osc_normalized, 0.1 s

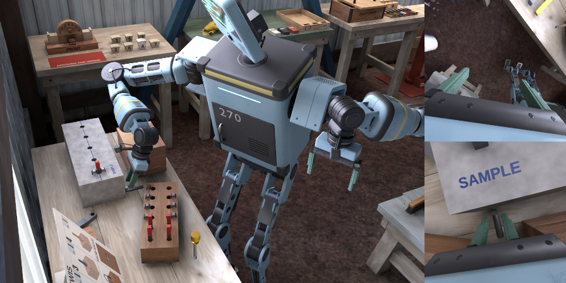R 385 -312 41, 30 -20 -93, -52 -85 1, 30. L 290 405 361, 0 0 -100, 0 -100 0, 110. Base. Camera 1240 649 1095, -68 -47 -56, -58 81 3

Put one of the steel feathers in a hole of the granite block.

[0.013, -0.006, 0.003, -0.002, -0.010, 0.001, 0.45, 0.000, 0.000, 0.000, 0.000, 0.000, 0.000, -1.00, 0.000, 0.000, 0.000]
